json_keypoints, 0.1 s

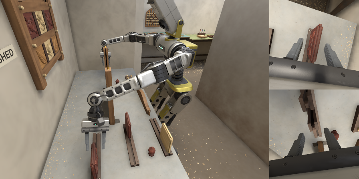R 501 -454 159, -1 24 -97, -100 -1 1, 50. L 582 522 161, 10 46 -88, 99 0 11, 55. Base. Camera 509 929 695, -19 -83 -53, -98 21 3
{"right": {"points": [502.1, -482.8, 275.1, 535.8, -453.3, 158.4, 466.2, -453.8, 159.0]}, "left": {"points": [569.7, 466.6, 267.1, 618.8, 522.2, 165.7, 544.6, 522.0, 157.1]}, "base": [0.0, 0.0, 0.000]}

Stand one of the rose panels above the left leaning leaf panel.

{"right": {"points": [502.4, -482.4, 276.2, 536.2, -453.1, 159.5, 466.5, -453.5, 160.0]}, "left": {"points": [567.9, 472.4, 264.8, 617.5, 528.4, 163.9, 543.3, 528.2, 155.0]}, "base": [-0.1, 0.0, 0.000]}
